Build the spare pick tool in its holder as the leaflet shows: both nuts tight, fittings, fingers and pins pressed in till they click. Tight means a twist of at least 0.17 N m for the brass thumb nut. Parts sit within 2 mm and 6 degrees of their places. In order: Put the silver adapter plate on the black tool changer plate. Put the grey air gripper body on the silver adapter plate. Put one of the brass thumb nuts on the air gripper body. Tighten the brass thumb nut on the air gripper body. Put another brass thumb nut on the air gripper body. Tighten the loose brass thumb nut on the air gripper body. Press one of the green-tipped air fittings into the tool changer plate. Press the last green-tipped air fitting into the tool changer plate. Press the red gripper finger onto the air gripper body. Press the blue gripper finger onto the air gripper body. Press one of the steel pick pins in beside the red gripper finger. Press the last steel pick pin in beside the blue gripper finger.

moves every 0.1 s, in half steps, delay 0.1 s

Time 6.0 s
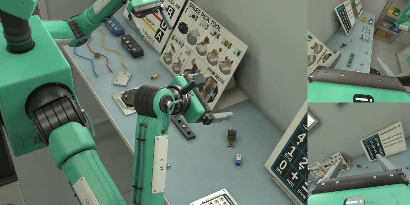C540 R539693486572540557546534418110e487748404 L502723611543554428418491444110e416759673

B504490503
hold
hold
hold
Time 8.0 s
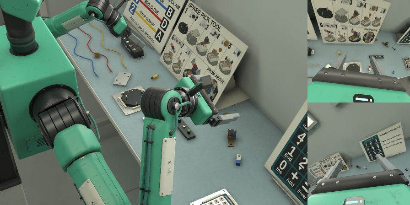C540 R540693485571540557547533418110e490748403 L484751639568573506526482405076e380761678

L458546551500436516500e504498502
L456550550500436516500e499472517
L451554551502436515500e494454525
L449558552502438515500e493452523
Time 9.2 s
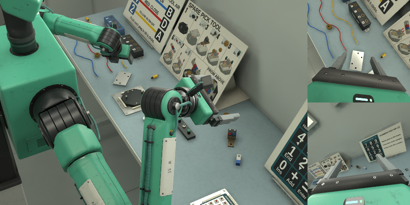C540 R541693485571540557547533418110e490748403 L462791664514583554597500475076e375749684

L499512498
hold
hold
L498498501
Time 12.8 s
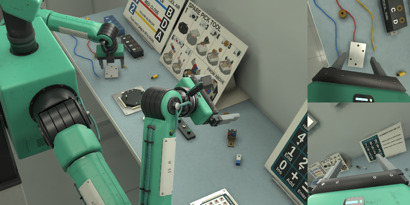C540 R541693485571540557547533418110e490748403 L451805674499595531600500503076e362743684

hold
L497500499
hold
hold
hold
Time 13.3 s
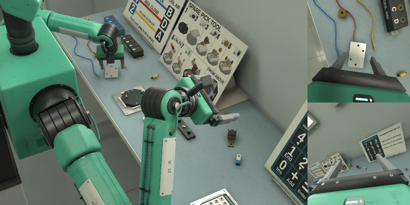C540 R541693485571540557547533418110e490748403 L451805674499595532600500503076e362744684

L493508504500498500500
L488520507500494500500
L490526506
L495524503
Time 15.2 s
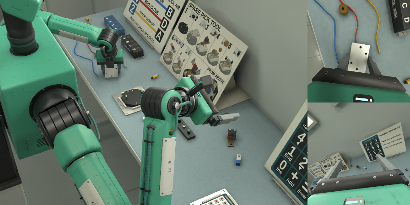C540 R541693485571540557547533418110e490748403 L449810675498595532600500505055e361743684

L507436481500512500500
L522444459500526500500
L534462437500542500500
L544480422500554500500
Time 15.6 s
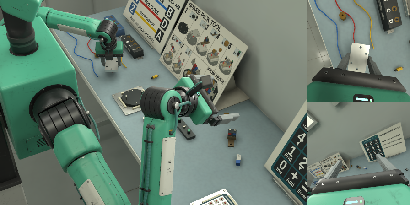C540 R540693485571540557547533418110e490748403 L453798669503595531600500491055e365743685

L549494414500560500500
L551500411500562500500
L548500410500562500500
L547500411500562500500
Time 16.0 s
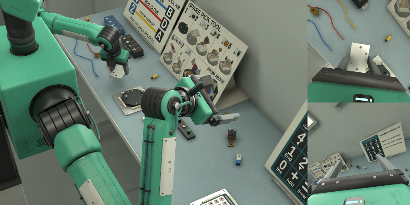C540 R541693485571540557547533418110e490748403 L464797651516595528586500449055e376751683

L545500412497560499500e559524490
L540498424497552499500e553518491
L533498438500542500500e546516491
L521498454500530500500
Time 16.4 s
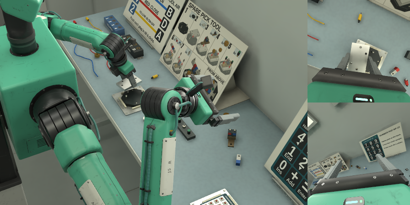C540 R541693485571540557547533418110e490748403 L473797633526595518558500418055e387756681

L513498471499520498500
L507498481499512498500
L503500489500506500500
hold
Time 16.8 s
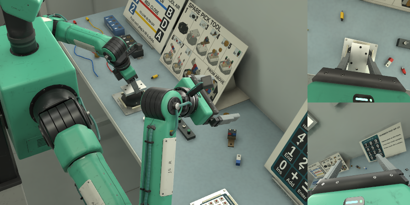C540 R541693485571540557547533418110e490748403 L476797627528595515546500411055e391757680

L499498498
hold
hold
hold
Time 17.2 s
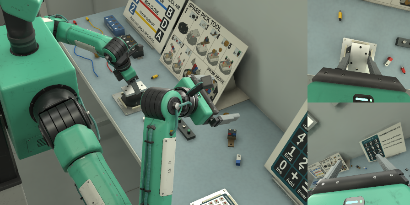C540 R541693485571540557547533418110e490748403 L477797626528595515546500411055e391757680

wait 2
L498504501499502498500
L497510502499504498500
L497512502
L498510501500502500500
L497508499
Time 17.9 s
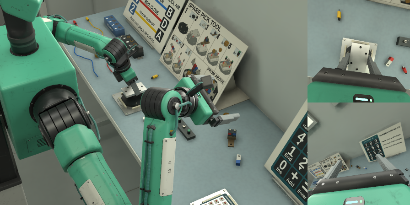C540 R541693485571540557547533418110e490748403 L477799627529595514544500410055e390758680

L497506499
L497504499
L497504499
L498504501
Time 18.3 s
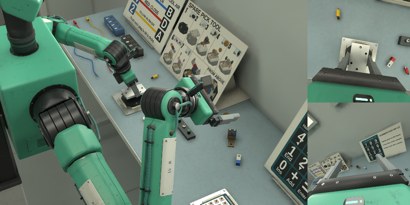C540 R541693485571540557547533418110e490748403 L476801627529595514544500410055e389758679

L498506501
L498506501
L497506499
hold
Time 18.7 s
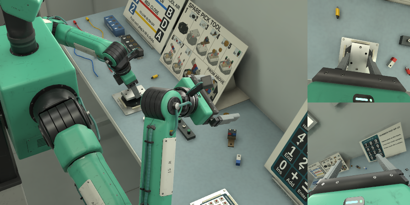C540 R541693485571540557547533418110e490748403 L477802627529595514544500410055e389758679

hold
hold
L498506501
L498514501
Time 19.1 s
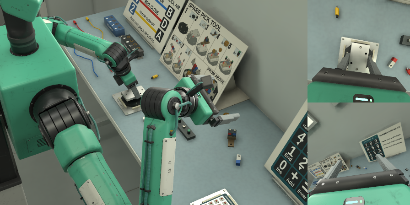C540 R541693485571540557547533418110e490748403 L476803627529595514544500410055e389759679

L497514499
L497508499
hold
L498500501
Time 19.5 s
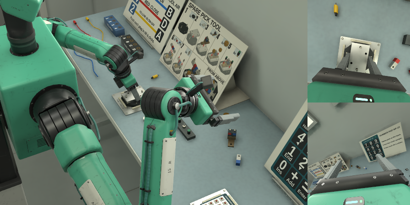C540 R541693485571540557547533418110e490748403 L477806627529595514544500410055e388760679

hold
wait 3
L497500499500500500515
hold
hold
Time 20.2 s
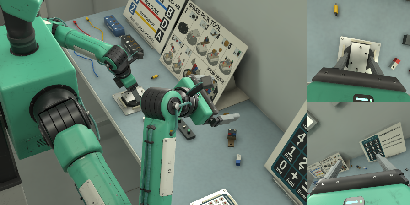C540 R541693485571540557547533418110e490748403 L476806627529595514544500410070e388760679

hold
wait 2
L498486501
L498470501
L501456497
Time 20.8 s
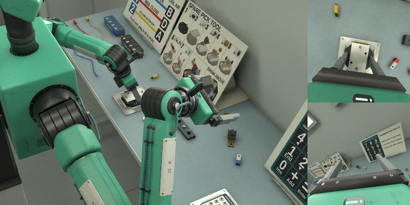C540 R541693485571540557547533418110e490748403 L477803627529595514544500410070e389759679

L509452492499502498470
L537460475500508496500
L562474460500514493500
L581488449502516492500
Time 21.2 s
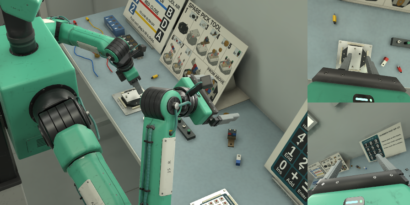C540 R540693485571540557547533418110e490748403 L484795622532594512539498408040e398760677

L589496442503518489500e589518465
L590498441503518489500e586514464
L589498442500518488500
L589498442500520488500
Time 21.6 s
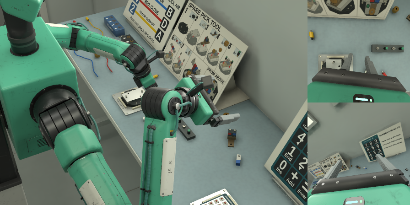C540 R541693485571540557547533418110e490748403 L504795609540591509526498404040e416763669

L590498441500520488500
L590498441500518488500
L590498441502518487500
L588500440502520487500
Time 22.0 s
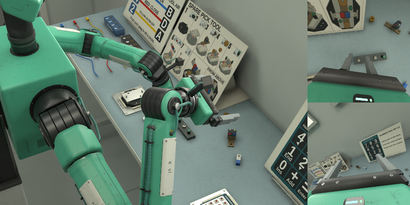C540 R541693485571540557547533418110e490748403 L521795598547588504514497401040e428764662

L589498442502520487500
L589498442500518488500
L589498442500518488500
L590498441500520488500
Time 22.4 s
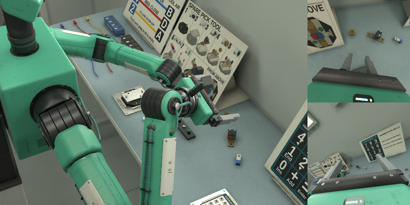C540 R541693485571540557547533418110e490748403 L543795583555584497498498400040e445763648

L589498442500520488500
L580498447501516490500
L570498453501514490500
L551498464499512491500
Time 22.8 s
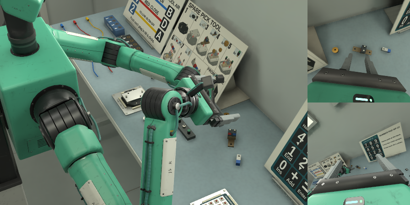C540 R541693485571540557547534418110e490748403 L561795571559580491485499401040e456761636

L533496478499508494500
L521498488500504496500
L514498492
hold
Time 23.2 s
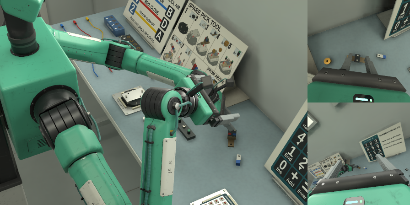C540 R541693485571540557547533418110e490748403 L567795567561578488481500402040e459759632

hold
hold
L498498501500502500500
L498498501
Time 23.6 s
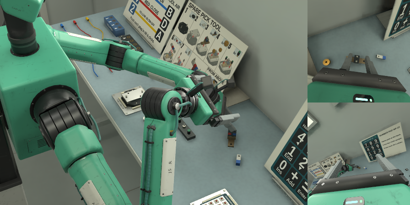C540 R541693485571540557547533418110e490748403 L567795567561578488481500402040e460759632

hold
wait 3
L495498503
hold
hold
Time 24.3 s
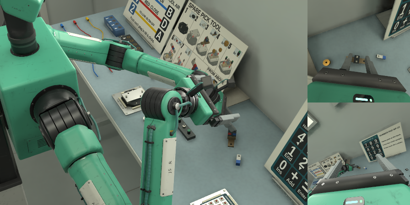C540 R541693485571540557547534418110e490748403 L567795567561578488480500402040e459759632

hold
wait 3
L502508503500498500500
L505520504
L502530503
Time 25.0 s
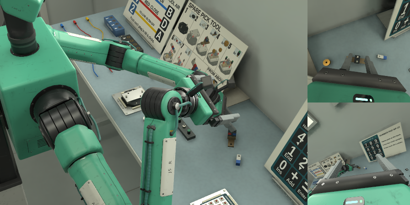C540 R541693485571540557547533418110e490748403 L568797568561578488481500402040e460760631

L498530501
L497528502
L497524502
L496518500
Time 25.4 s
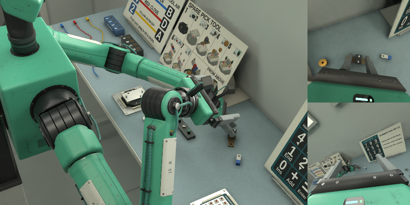C540 R541693485571540557547533418110e490748403 L568804568561578488481500402040e458762630

L497510499
hold
hold
L497498502499500498460
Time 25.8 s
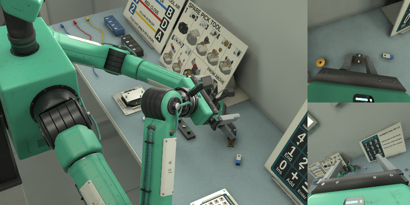C540 R541693485571540557547533418110e490748403 L568805568561578488481500402040e458763630

hold
hold
L498496501
hold
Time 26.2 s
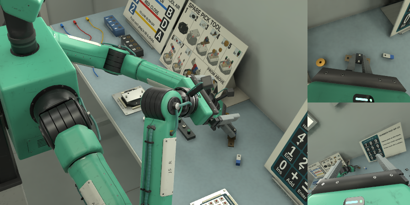C540 R541693485571540557547534418110e490748403 L568805568561578488481500402019e458763630

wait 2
L497480499
L496460500
L486442508500502500500
L471436518500506500500
